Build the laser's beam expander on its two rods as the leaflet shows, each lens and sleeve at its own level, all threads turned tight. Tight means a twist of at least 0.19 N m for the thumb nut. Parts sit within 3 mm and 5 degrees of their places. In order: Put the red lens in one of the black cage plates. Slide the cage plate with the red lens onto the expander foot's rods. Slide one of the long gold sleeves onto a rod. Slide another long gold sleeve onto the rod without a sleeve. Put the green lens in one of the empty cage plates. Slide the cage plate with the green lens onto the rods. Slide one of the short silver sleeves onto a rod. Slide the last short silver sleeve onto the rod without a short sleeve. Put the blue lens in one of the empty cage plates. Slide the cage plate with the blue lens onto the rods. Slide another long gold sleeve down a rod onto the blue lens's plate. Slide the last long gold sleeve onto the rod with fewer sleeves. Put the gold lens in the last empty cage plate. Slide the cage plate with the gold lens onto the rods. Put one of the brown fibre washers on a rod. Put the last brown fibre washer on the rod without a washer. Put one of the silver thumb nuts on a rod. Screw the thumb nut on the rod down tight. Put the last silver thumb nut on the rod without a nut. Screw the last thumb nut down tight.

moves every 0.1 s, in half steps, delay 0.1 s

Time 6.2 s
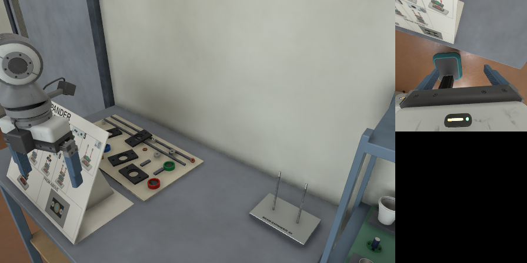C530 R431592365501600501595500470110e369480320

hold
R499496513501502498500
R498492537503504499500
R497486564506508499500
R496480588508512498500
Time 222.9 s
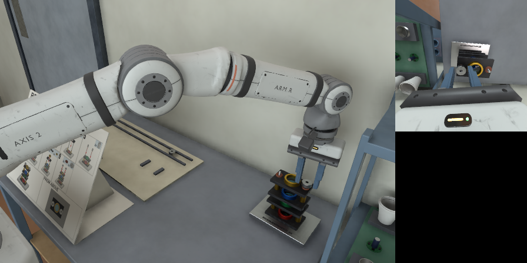C530 R568618394500600499411501545031e482543366

R498500498500394502500
R498500500500394500500
R500498500502394500500
R500498500502394500500
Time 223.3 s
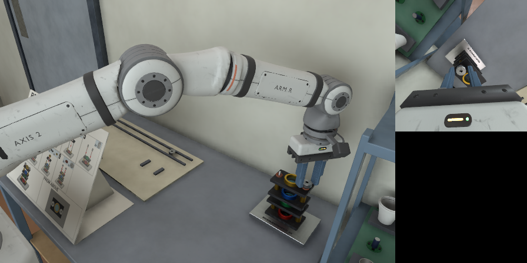C530 R568618394500600499405500469031e481542366

R500500500502392500500
R500500500500392500500
R500498500500394500500
R500500500502394500500
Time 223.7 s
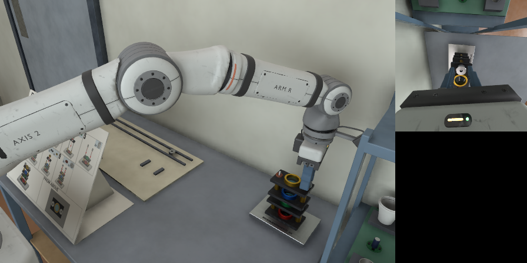C530 R568618394501600500456500410031e481542365

R500500500502394502500
R500498498500394500500
R500500500500394500500
R498500500500394500500
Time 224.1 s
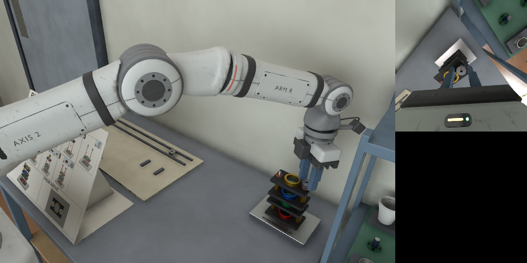C530 R569618394500600501532501405031e482542365

R500500500502394500500
R500500500502394500500
R500500500500394500500
R498500500500392500500
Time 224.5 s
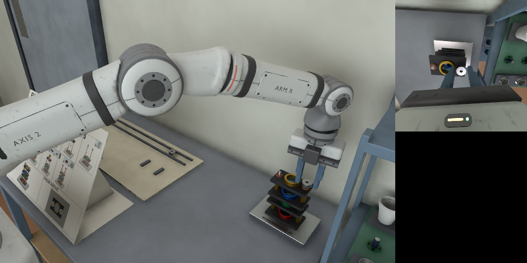C530 R568618394500600501584501446031e482542365

R498500500500392502500
R500498498500394502500
R500500500502394500500
R500500500502394500500
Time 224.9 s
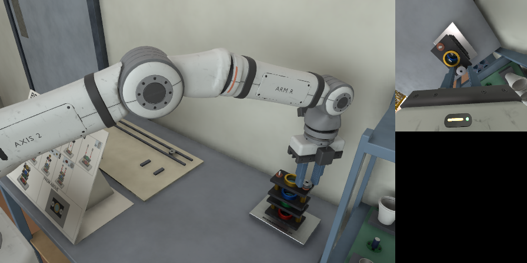C530 R568618394499600500595501532031e482543365

R500498500502394500500
R500498500502394500500
R500500500500416500500
R500500500500458500500
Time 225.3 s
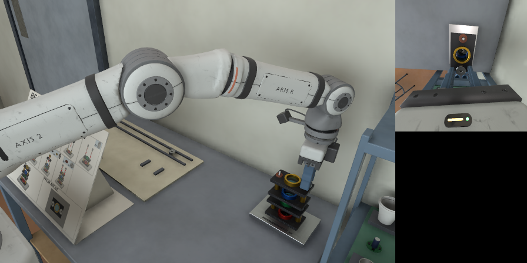C530 R568618394499600500545500589031e482544365

R500500500
hold
R498498500500502500469
hold
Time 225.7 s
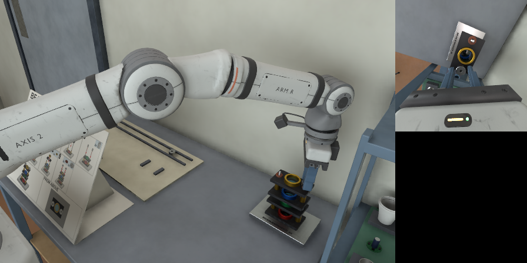C530 R568618394499600500527500596031e482544366

R500500500
hold
hold
hold
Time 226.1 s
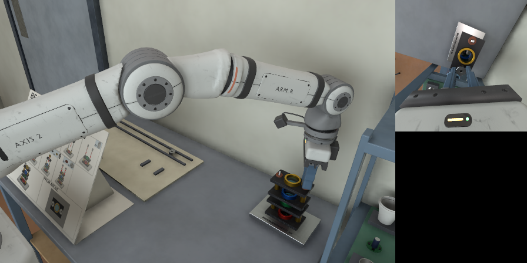C530 R568618394499600500528501596022e482544366

R500500500500522498500
R502500500500564498500
R502500500500596500500
R500500500500606500500
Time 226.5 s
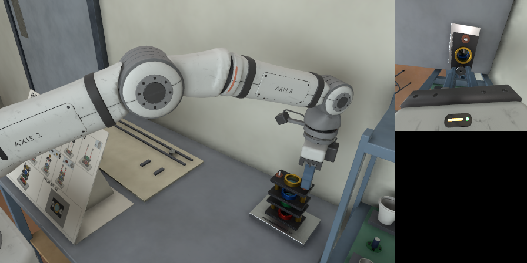C530 R568618394499600500556500583022e482543365

R500500500498606500500
R500500500498606500500
R500500500498606500500
R500500500498606500500
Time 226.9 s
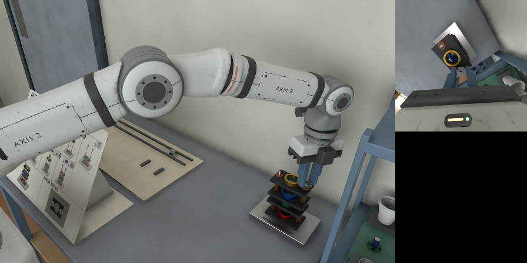C530 R568618394499600501596500529022e482543365

R500500500498606500500
R500500500498606500500
R500500500498606500500
R498500500498606500500
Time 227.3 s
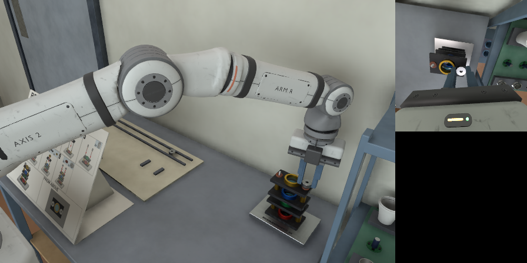C530 R568618394500600501583501445022e482543365

R498500500498606500500
R498500500498608500500
R498500500498608500500
R498500500498606500500
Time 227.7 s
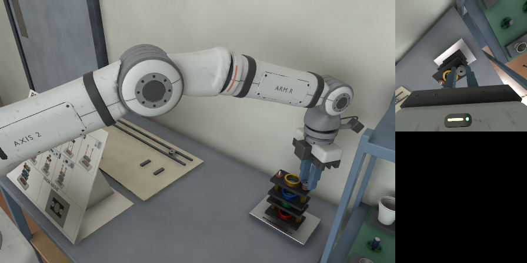C530 R569618394500600501529501404022e482542365

R498500500498606500500
R498500500498606500500
R498500502498606500500
R498500502498606500500
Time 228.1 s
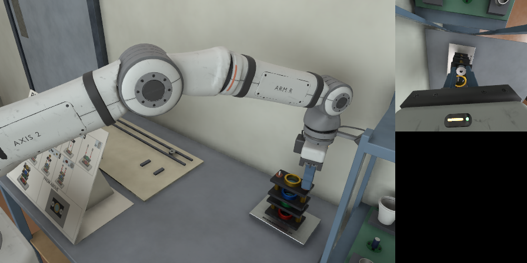C530 R569618394501600500445500417022e482542365

R498500502498606500500
R498500502500606500500
R498500502500606500500
R500500502500608500500
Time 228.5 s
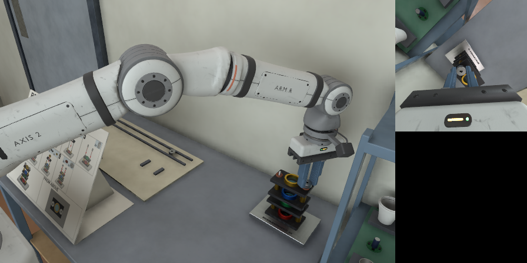C530 R568618394500600499405500470022e482542366

R500500502498608500500
R500500502498606500500
R500500502498606498500
R500500502498608498500
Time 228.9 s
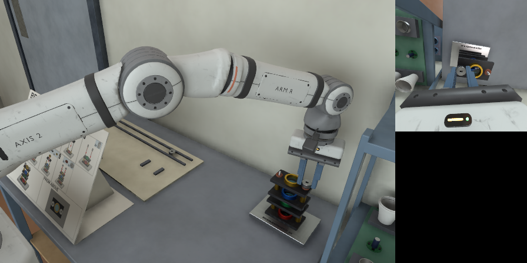C530 R568618394499600499416500555022e482543366

R500500502500584498500
R500500502500542500500
hold
hold
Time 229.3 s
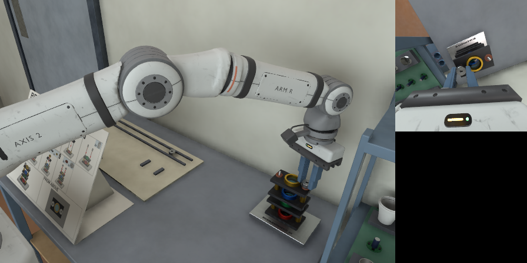C530 R568618394500600499450500586022e482543366

R500500500500502500510
R500500500500502500509
hold
hold
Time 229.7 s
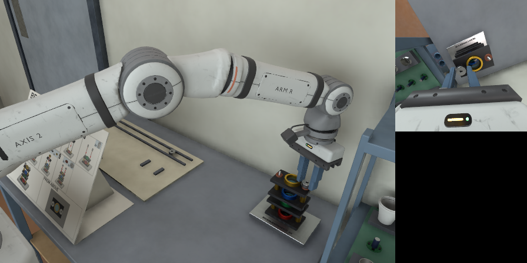C530 R568618394499600499451500587028e482543366

R500498500500494500500
R500498500500456500500
R500498500502416500500
R500498500502398500500
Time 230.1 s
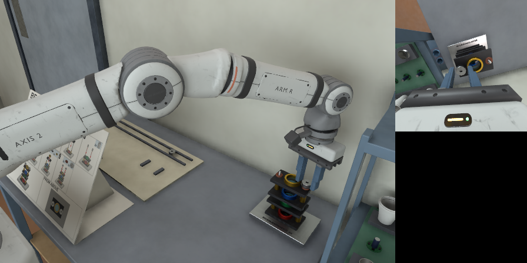C530 R568618394499600499433500575031e482544366

R500498498502394500500
R500498500500394500500
R500498500500394500500
R500498500502394500500
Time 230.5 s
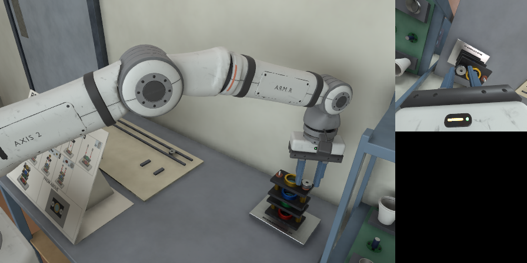C530 R568618394500600499400500506031e482543366

R498498500502400500500
R498500500500438500500
R500500500500476500500
hold
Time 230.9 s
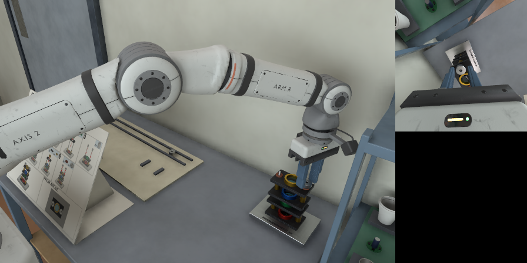C530 R568618394501600500413501451031e481541366

R500498498500500500469
hold
hold
R500500500
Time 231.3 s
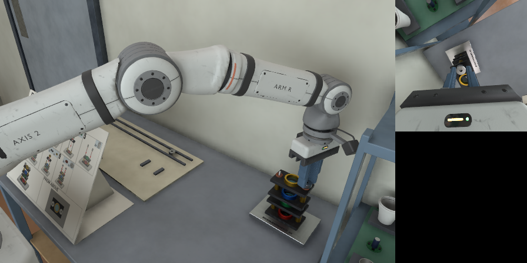C530 R568618394501600500413501451024e481542366

R500500500500506500500
R500500500500530500500
R500500500500554500500
R500500500500566500500
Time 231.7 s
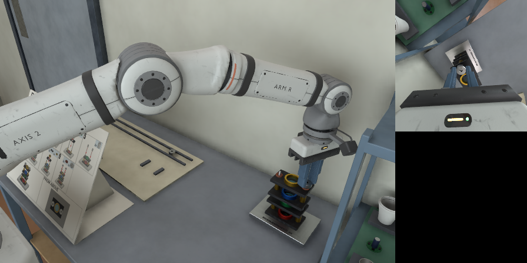C530 R568618394501600500407501463022e481542366

R500500500500566500500
R500500500500544500500
hold
hold
